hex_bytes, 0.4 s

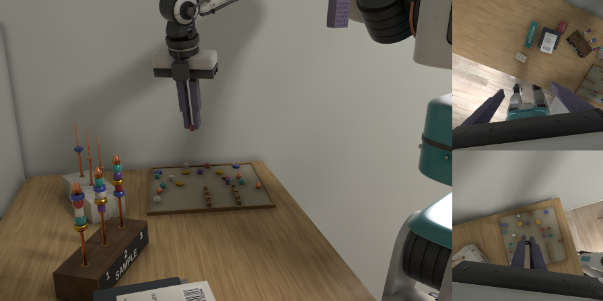R -76 259 968, 6 97 25, 97 0 -22, 11. L 162 13 422, 0 100 0, -66 0 75, 128. Base. Camera 416, 0 32 95, 100 0 0

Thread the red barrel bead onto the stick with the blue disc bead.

6AE5645A48F28004A0F0D800800800800800800000800800800
